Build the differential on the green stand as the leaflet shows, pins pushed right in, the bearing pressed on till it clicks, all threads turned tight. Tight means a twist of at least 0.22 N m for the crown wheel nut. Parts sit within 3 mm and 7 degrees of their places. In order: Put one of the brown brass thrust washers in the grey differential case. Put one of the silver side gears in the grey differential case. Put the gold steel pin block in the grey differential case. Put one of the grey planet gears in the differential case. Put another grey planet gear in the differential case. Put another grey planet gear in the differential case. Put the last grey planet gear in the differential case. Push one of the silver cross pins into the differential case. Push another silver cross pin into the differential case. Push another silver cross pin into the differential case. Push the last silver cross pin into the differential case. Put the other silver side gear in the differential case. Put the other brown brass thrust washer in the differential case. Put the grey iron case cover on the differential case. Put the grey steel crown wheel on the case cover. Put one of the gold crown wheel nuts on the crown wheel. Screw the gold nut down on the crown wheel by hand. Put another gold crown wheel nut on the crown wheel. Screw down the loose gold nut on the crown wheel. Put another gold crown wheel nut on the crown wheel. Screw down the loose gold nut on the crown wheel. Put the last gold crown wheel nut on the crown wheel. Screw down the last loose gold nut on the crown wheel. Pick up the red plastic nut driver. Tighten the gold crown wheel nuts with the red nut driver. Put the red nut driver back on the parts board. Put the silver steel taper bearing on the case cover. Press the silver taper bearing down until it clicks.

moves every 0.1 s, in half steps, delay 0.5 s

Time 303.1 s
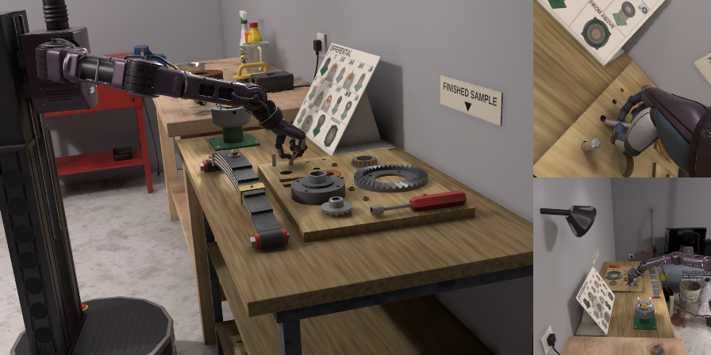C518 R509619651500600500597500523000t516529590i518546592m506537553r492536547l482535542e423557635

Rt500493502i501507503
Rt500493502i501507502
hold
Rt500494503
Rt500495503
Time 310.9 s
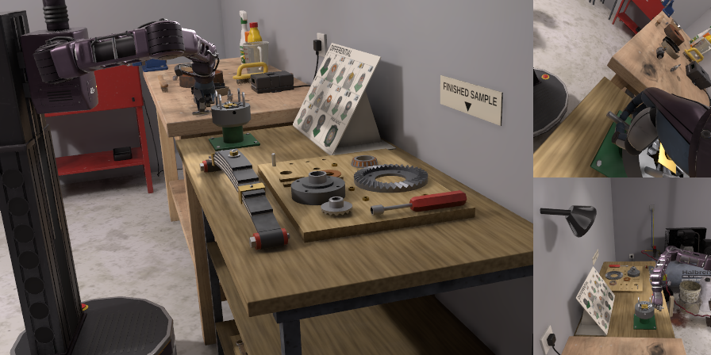C518 R443602736500598479481521596000t515530590i515547591m506537553r491535547l482535542e434538662

R504498503498500501500
R506498504497500504500
R507500505
R506500504
R506500504
R506500504
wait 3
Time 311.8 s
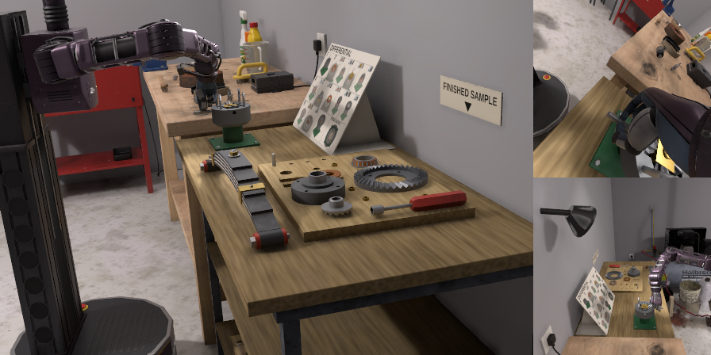C518 R444602737499598478480521596000t515530590i515547591m506537553r491535547l482535542e434539663

hold
hold
hold
R499498503502498490500
R502498504503496479500
R504498503503494470500
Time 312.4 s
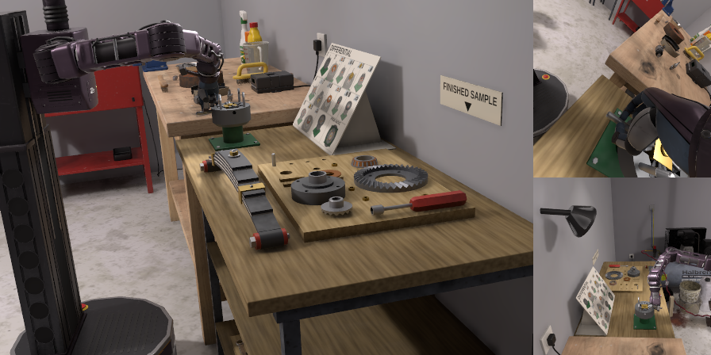C518 R446603737499598478481521596000t515530590i515547591m506537553r491535547l482535542e434539663

R503498505504492467500e494470492
R503498505506492471500
R502498504507494477500t500504498i501495497r500501500
R501500502503496488500t500501499i500498499
Rt500499500i500501500r500499500
R499498503499500498500t500497500i500503500r500499500
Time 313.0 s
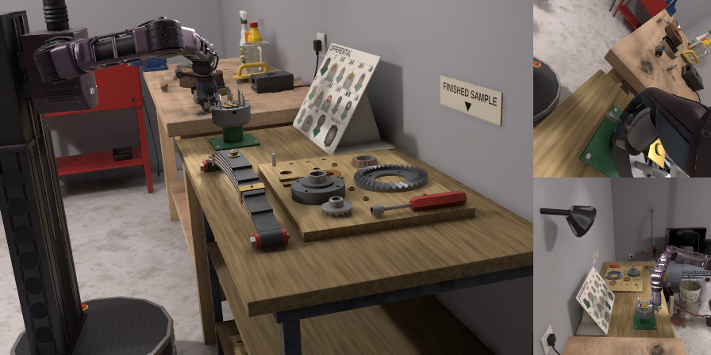C518 R447603737517597482481522596000t515530590i515547592m506537553r491535547l482535542e433535662

Rt500495500i499505500
hold
Rt500498500i499504500m500499503r500500501l500499503
R498500501t500499500m500500505r500499505
Rm500500506r500499504l501498505
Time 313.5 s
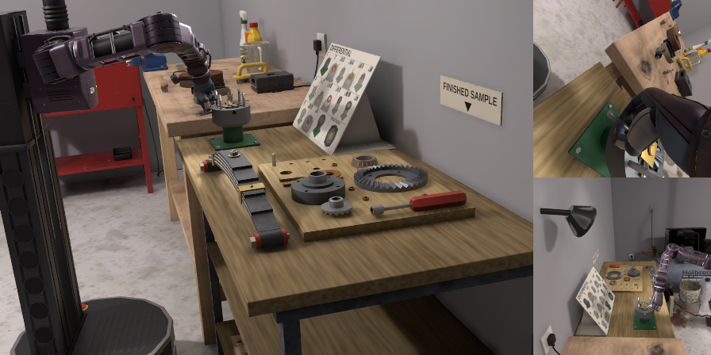C518 R448602738528595485480521596002t515529590i515549592m506537553r491535547l482535542e433533661

Rm500500505l500499502
Rm500500505r500500504l500500501
Rr500500504l500500501
hold
hold
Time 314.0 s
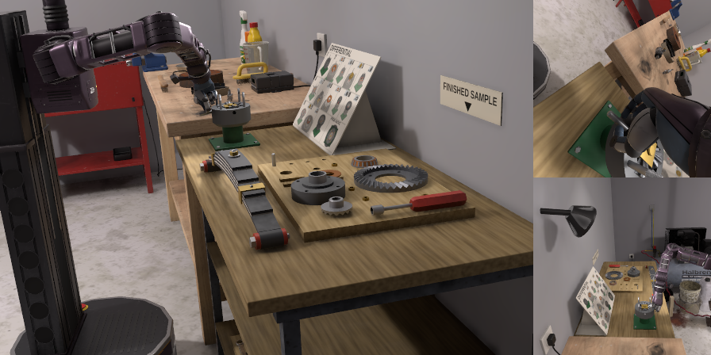C518 R448602738529595485481521596008t515525590i515554592m506537557r491534550l482534546e433533661

Rr500500501l500500501
R491502500501500493500l500500501
R479504497503498483500
R468504493504496480500l501500501e494484492
R463504491l501500501
R465500492
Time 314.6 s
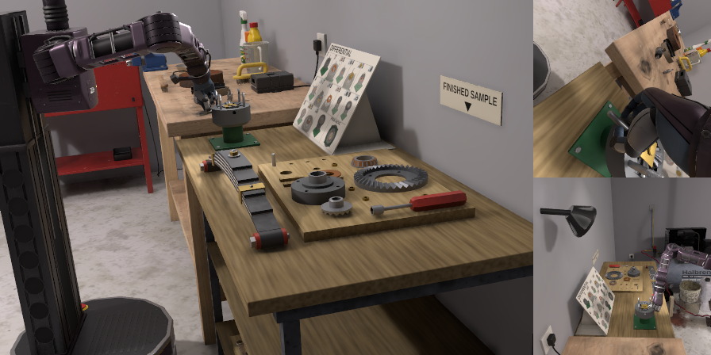C518 R448602738528595485481521596008t515525590i515554592m506537562r491534555l482533548e433533661

R472500491l500500501
R480498490
R487498486
R495496485
R502496486
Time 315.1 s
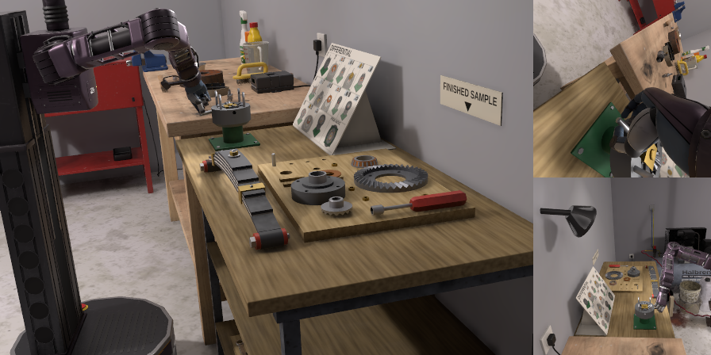C518 R442603736538591487481521596008t515525590i515554592m506537562r491534555l482533549e432531659

R507498492
R513498500
R519498507
R521496507
R521498507
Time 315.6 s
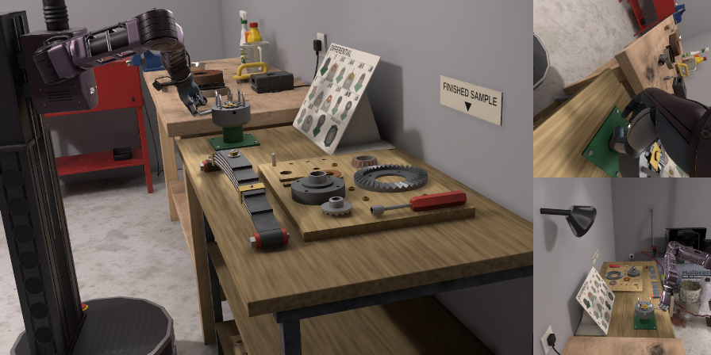C518 R439603733538592487481521596008t515525590i515554592m506537562r492534556l482533550e431531656

R521498507
R521498507
R521498507e502494508
R517498507
R514498506
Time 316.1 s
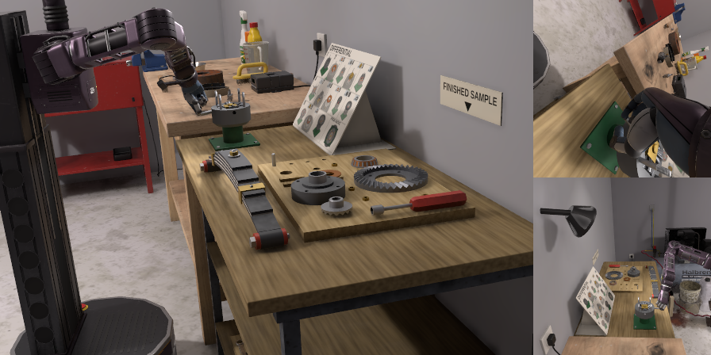C518 R444602732538592487481521596008t515525590i515554592m506537562r492534556l482533550e431530656

R509498505
hold
hold
hold
R487500500
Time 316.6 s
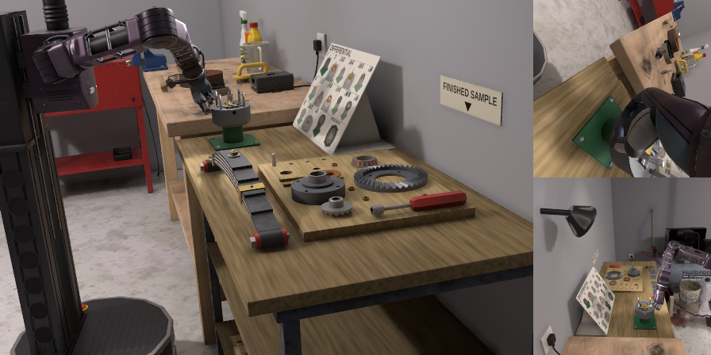C518 R449602734538592487481521596008t515525590i515554592m506537562r491534556l482533550e431530657

R476496496
R473482495
R476468496
R482466500
R488472499
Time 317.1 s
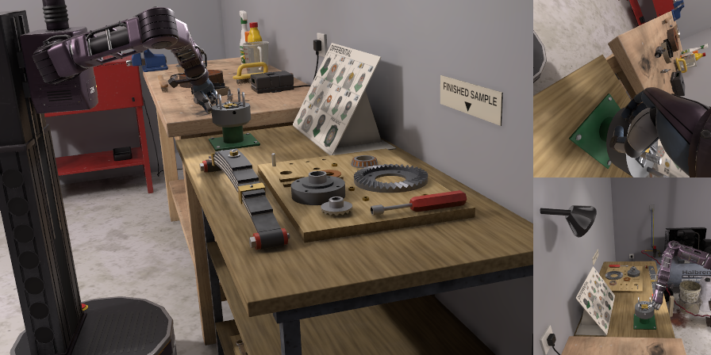C518 R449602734538592487481521596008t515525590i515554592m506537562r491534556l482533550e431530657

R494484501
hold
hold
hold
hold
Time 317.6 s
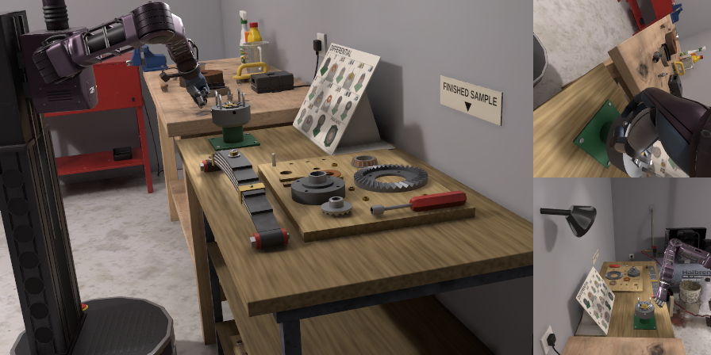C518 R445596733538591487481521596008t515525590i515554592m506537562r492534556l482533550e430526655

hold
hold
R499500503
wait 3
R498500486499506498500t500498501i500502500
R498500468500514496500
R500498445500526491500
R499498425499534489500t500499500e474494441
R500500407498542486500
R503500399498548486500
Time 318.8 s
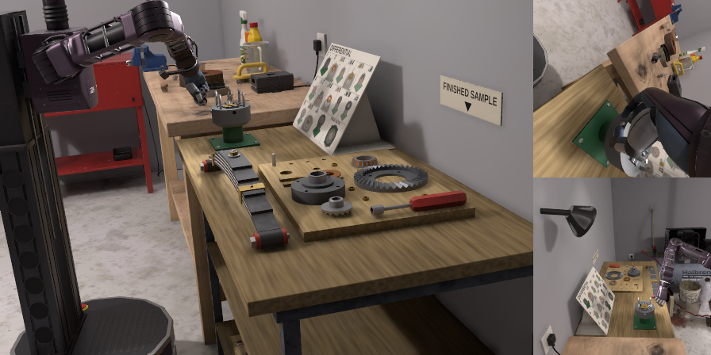C518 R444595732538591486483521596009t515524590i515554592m506537562r492534556l482533550e429525654

R510500400498552486500
R518500403497552484500
R531502412497552484500
R545502418497554484500e479510470
R564500425497552484500
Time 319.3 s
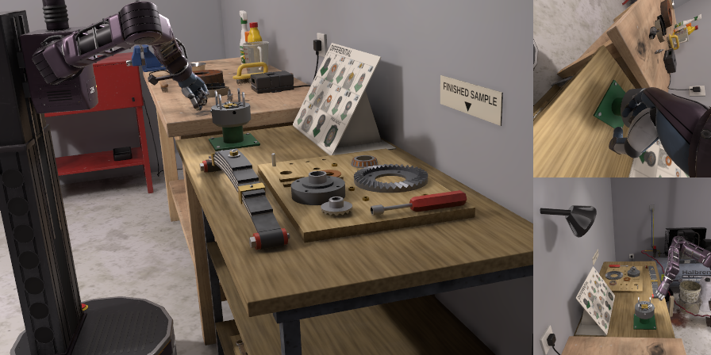C518 R445595711541587474516522596011t514523591i515556592m506537562r492534556l482533550e422526638

R577498430497550484500
R588500433498546486500
R593500440498542487500
R597500444497536488500
R597500447497532488500e518506520
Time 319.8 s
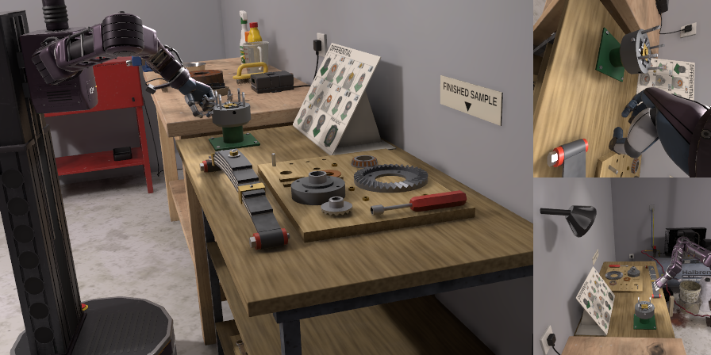C518 R453595689536582456557518580011t514523591i515556592m506537562r492534556l482533550e416530628

R599500448497530490500e520504524
R600500450499530489500e525510530
R597506449499530489500e531522536
R593512449499528489500e532528540
R580526448497528490500e531534541
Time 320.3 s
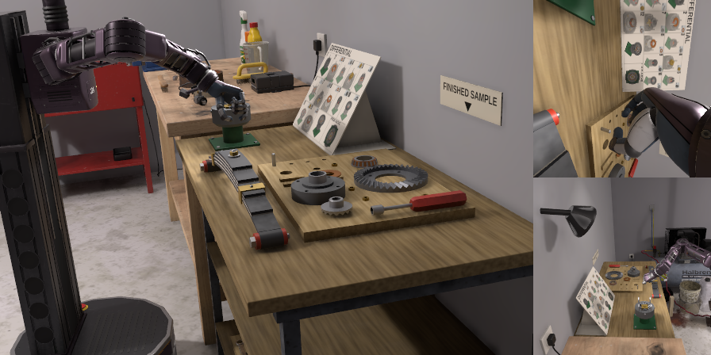C518 R478595670525577441586511551011t514523591i515556592m506537562r492534556l482533550e417533629

R561536455497524490500e526538536
R540538468498518492500e521536530
R524528480500512496500
R510514493
R502504499499502498500
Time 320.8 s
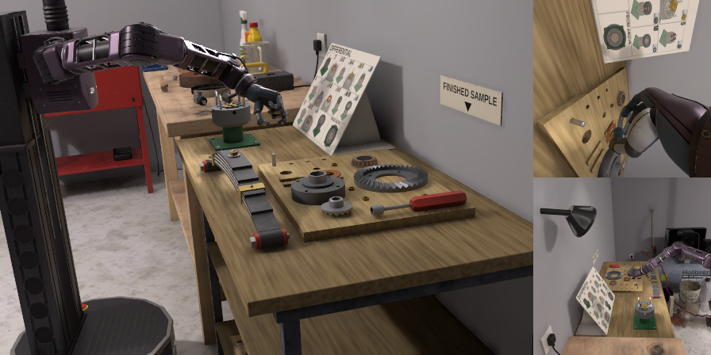C518 R502598656514575436597504526011t514523591i515556592m506537562r492534556l482533550e425539638

hold
hold
B500501499
B501509493
B502523483
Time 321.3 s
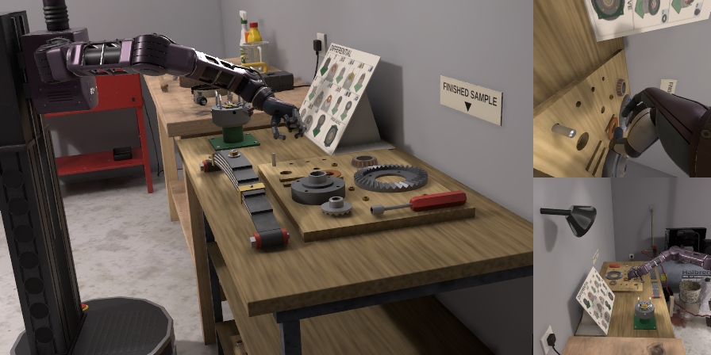C518 R508604650510574434599500515011t514523591i515556592m506537562r492534556l482533550e428544642

B504539471
B505551462
B506556459
B506554460
B505543467
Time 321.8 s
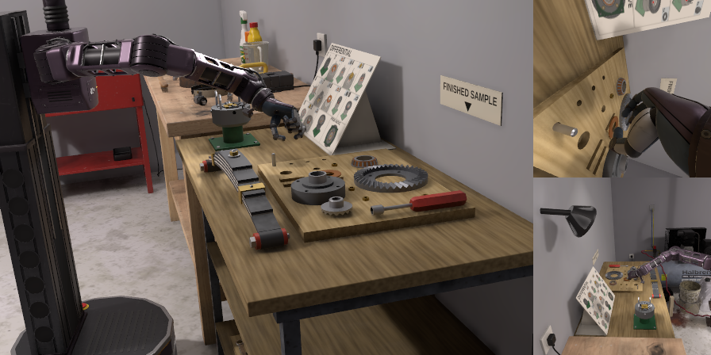C518 R507605649509574434599500513011t514523591i515556592m506537562r492534556l482533550e426544645

B503529477
B502513490
hold
hold
hold
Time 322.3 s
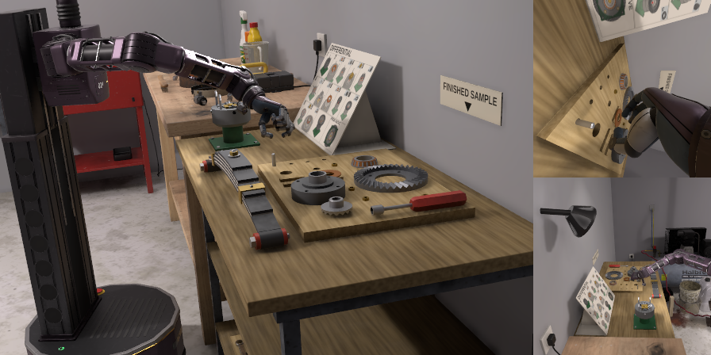C518 R499604655500574433600500500011t514523591i515556592m506537562r492534556l482533550e418544659

R498496505
hold
hold
hold
hold
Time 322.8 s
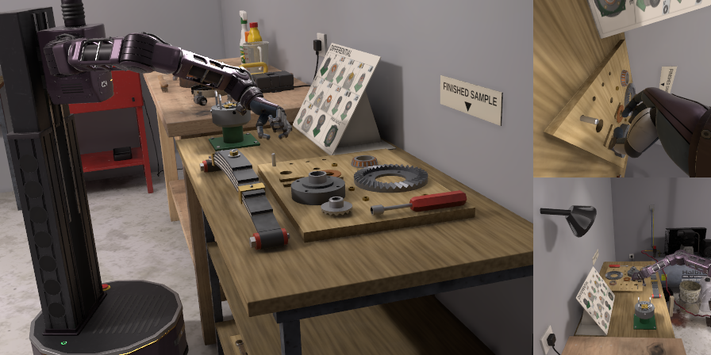C518 R498605654499574433600500498011t514523591i515556592m506537562r492534556l482533550e417544661

hold
hold
hold
hold
R496496502
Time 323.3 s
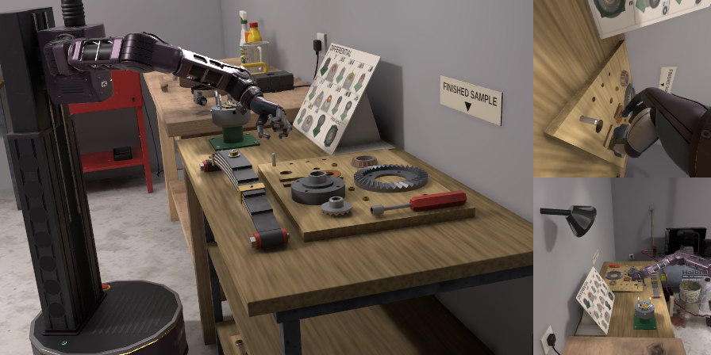C518 R498604655499574433600500498011t514523591i515556592m506537562r492534556l482533550e417544661

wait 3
R497514499
R496530497
R496544495
R496548495
R496540497
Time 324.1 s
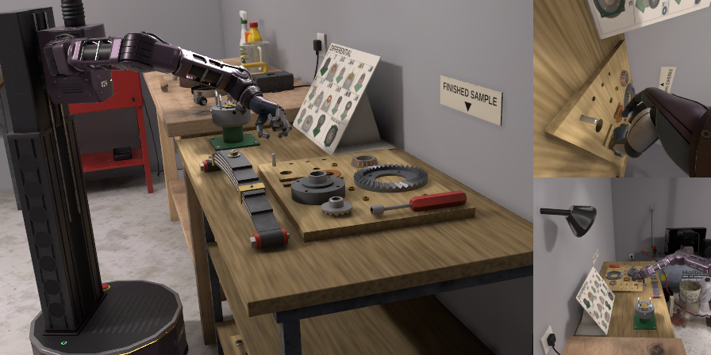C518 R497604655499574433600500498011t514523591i515556592m506537562r492534556l482533550e417544661

R497532499
R499526503
R499524503
R496524502
R498520501
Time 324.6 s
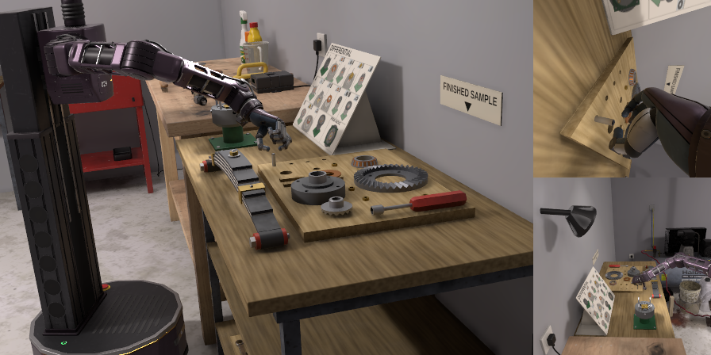C518 R497614653498574433600500498011t514523591i515556592m506537562r491534556l482533550e418550662

R498512501
Rm499499501
hold
Rt500505500i500495500
hold
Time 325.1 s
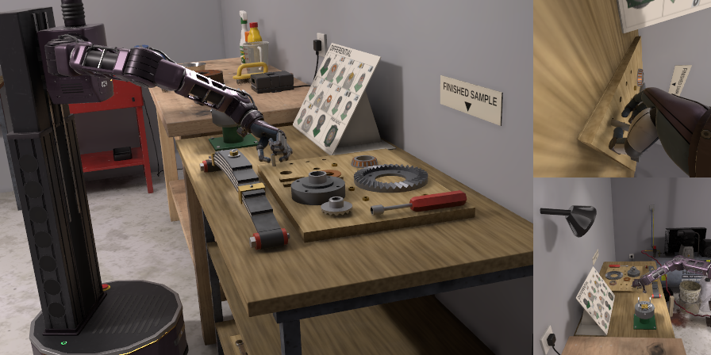C518 R497621654499574433600500498011t514523591i515556592m506537562r491534556l482533550e418555663

Ri500495500
Ri501495500
Rt500497500i501495500
Ri501495500
Ri501495500
Ri500495500
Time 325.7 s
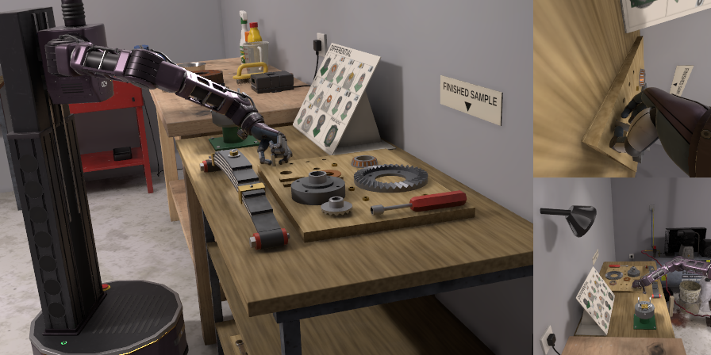C518 R497622654499574433600500498006t515526591i515553592m505536562r492534556l482533550e419555663

Rt500502499i500498499
Rt500505498i500497497m500500498r500500499l501500499
Rt501508497i501495496m501500497r500500497l501500498
hold
Rt500507498i501494497m500500497l500500498
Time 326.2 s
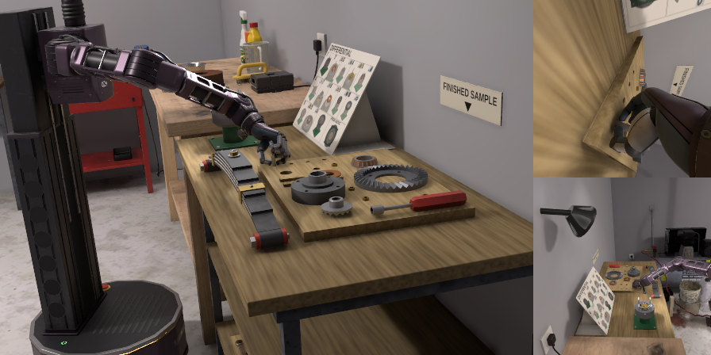C518 R497622654499574433600500498005t515524591i516546592m505536562r492534556l482533550e419555663

Ri501493497m500500497r500500498l500500498
Rr500500498
Rm500500497r500500498l501500498
hold
Rm500500497r500500498l500501498
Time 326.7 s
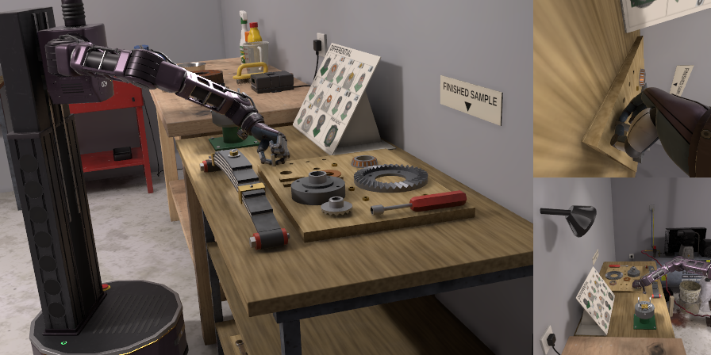C518 R497622654499574433600500498001t515527590i516545591m506537559r492533553l482533548e419555663

R496490500
R496480502e498482496
R496472502m500501498r500501498l500501498
R497472504504500500500t500504498
R499480498515500499500t500502499i501495497m500501499
R499490494526502499500i501496497m500500501r500502500l500500501
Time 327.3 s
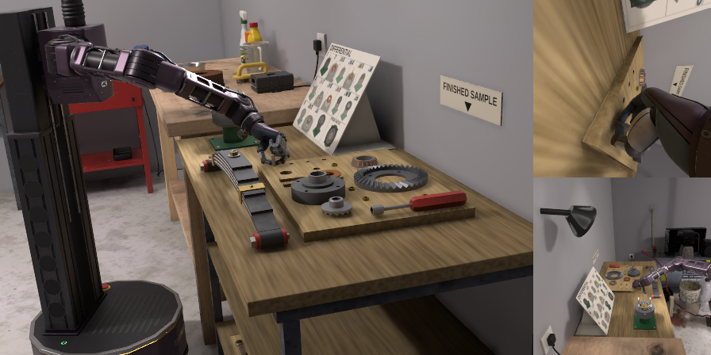C518 R497621654499574433600500498001t515528590i516545592m505537554r492533550l482534545e418555663

R499496489533500500500m500499502
R497498490536500501500t501504498i501496497
R497498490538500500500t501505498i501495497
R497498490537500498500m500501499r500500499l500500499
R498500487537500498500t500503499i501497498
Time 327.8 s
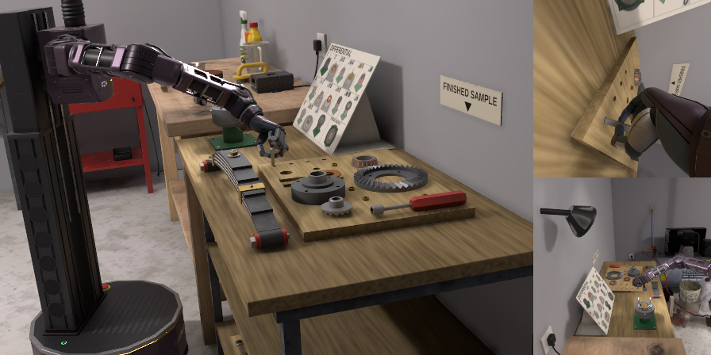C518 R497617653499579438600500498002t514527590i516544592m506538553r492534548l482535543e417551661

R497500490537500498500m500501500r499500500l501500500
R497500490538500500500m500500502r500500501
R499500489537500498500m500499502l501499502
R498504487530500499500r500499502
R497506488523500498500
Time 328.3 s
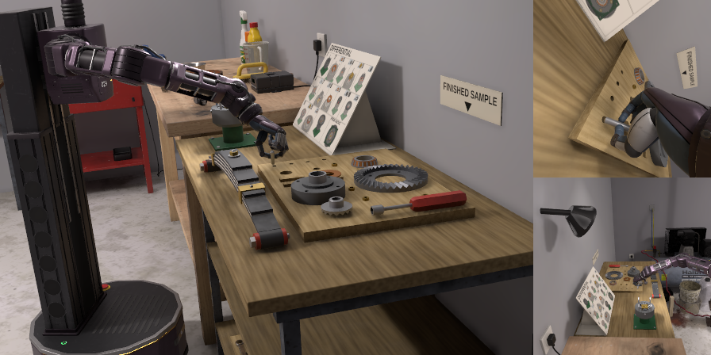C518 R497617651499595469600500498002t515527590i516544592m506538554r492536548l482535543e411552654

R497512490513500500500
R498518492504500500500
R498520496
R497516499t500502499i500498499
R497510499t500501500i500499500
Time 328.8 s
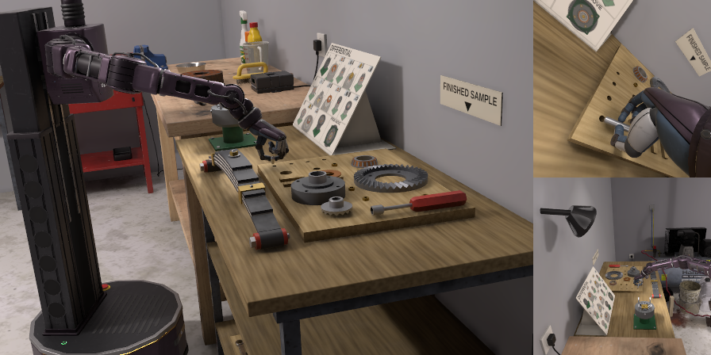C518 R497619648500600498600500498001t515527590i517544592m506537555r492535550l482534545e409557652

R498502501t500499500i500501500
Rt500496500i500503500
Rt500496500i500504500
hold
Rt500501500i499505500m500500502r500500502l500500501
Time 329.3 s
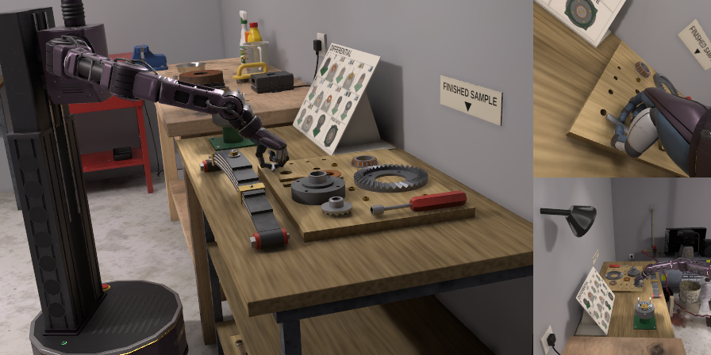C518 R497623647500600500600500498001t514527590i516544592m506537555r492535550l482534545e410560654

Rt500504500m500500504r500499503l500499502
Rm500500505r500499504l500498502
Ri499501500m500500504l500499502
Rm500500503
Rr500500502l501500501
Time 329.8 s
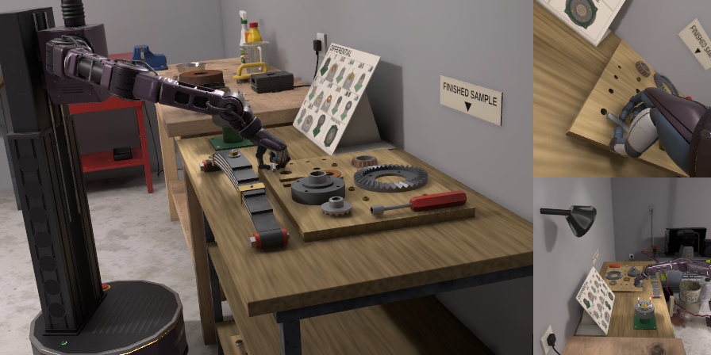C518 R497623647500600500600500498008t514523590i516549592m506537556r492535550l482534545e410561654

Rl501500501
Rl500500501
R499500503t500504500i501495500m500500501l500500502
hold
Rt500504500i500495500
R496500502t500499500i500499500
Rt500502498i500497498m500500499r500500499l500501499
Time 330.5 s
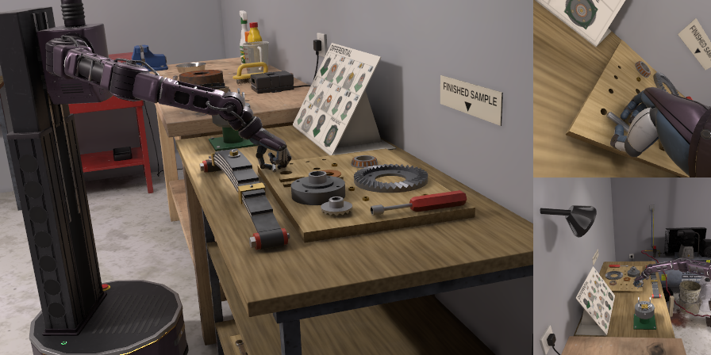C518 R497623647500600500600500498005t514527590i515552592m506537562r492534555l482532549e410561654

Rt501505497i501495497m500500497r500500497l501500498
R498496501t501507497i501494497
R499482503t501506497m500500497l501500498
R498468505t501507497m500500497r500500498l501500498e494474492
R495458509i501494497r500500498
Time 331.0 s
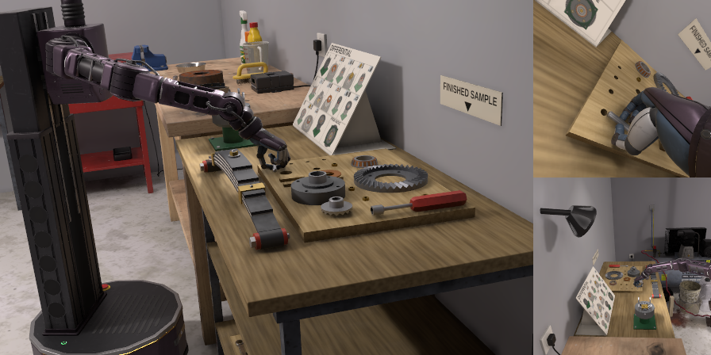C518 R497623647500600500600500498002t514528591i515548592m506537562r492534556l482532550e410561654

R494454514m500500497r500500498l500500498
R491458522500498500500r500500498l500500498
R487462533500496500500
R479466554500494500500m500500498r500500498l500500498
R471468574502492499500
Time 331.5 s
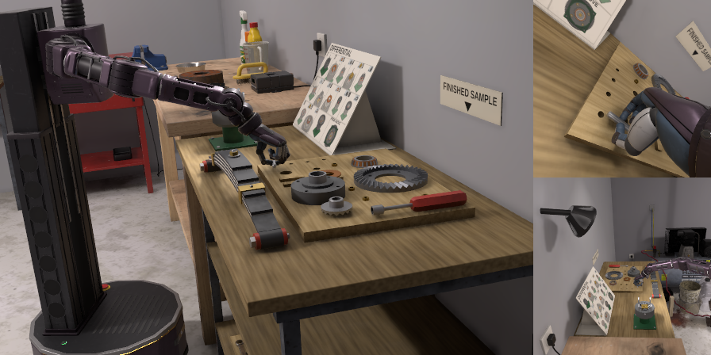C518 R497618647500600500600500498000t515530590i515547591m506537558r492534552l483533547e409557652

R465470592503490501500
R462472600501488502500m500501498r500501499l500501499e489470492
R462472605501488502500e494472496
R463472607501488502500e498476501
R462474605502488499500e504484505
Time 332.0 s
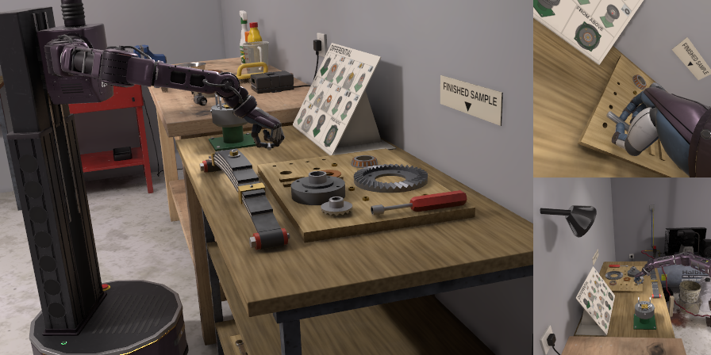C518 R493609658500600500600500502000t515530590i515547591m506537555r492533549l482533544e405549648

R460474606502488499500r499501499l500501499e509482509
R460472606503488501500
R462472605501488502500
R465474599501490502500
R467478589500490500500r500501499l500501500
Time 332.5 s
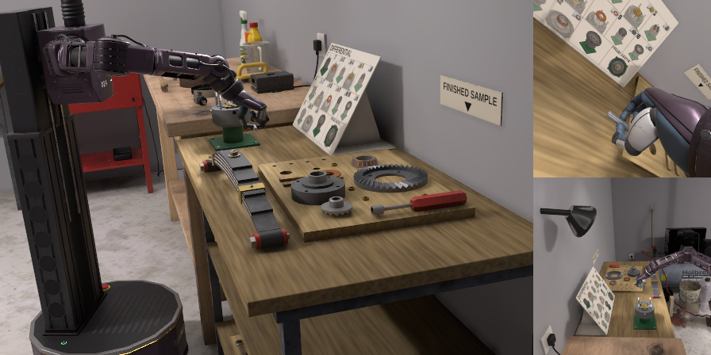C518 R483602684500600501599500512000t515530590i515547591m506538553r492534548l482534543e404543647

R473484568500492500500
R482488546
R492492524
R497496508501498502500
hold
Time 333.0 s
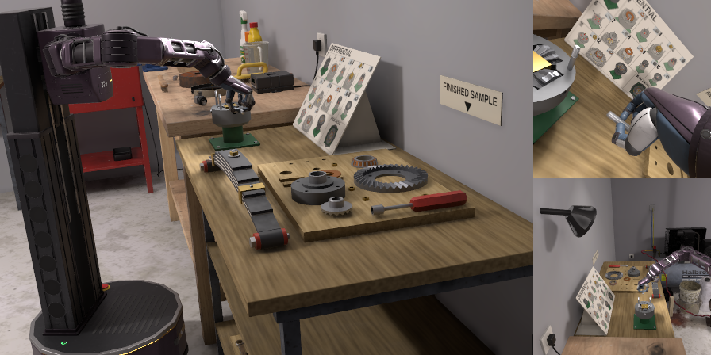C518 R474596709500600501598500521000t515530590i515547591m506538553r491535547l482535543e409539652

R498500501
hold
hold
hold
R498500501
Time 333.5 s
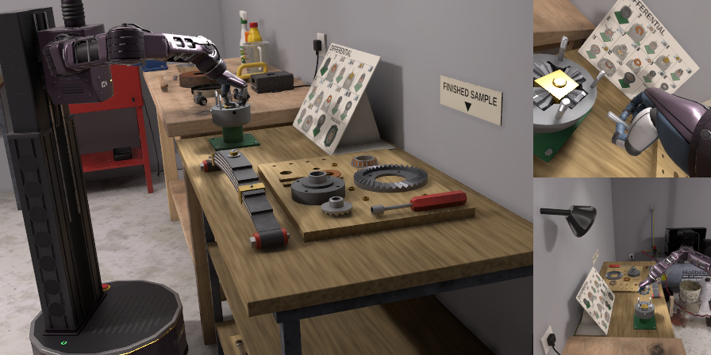C518 R472594715499600502597501524000t515530590i515547591m506538553r491536547l481535543e411539654

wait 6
R497514512502502499500e504502503
R494530520504504498500e512512512
R494538525504506498500
R494532520
R495520513502502499500
hold
Rt500506498i501493496
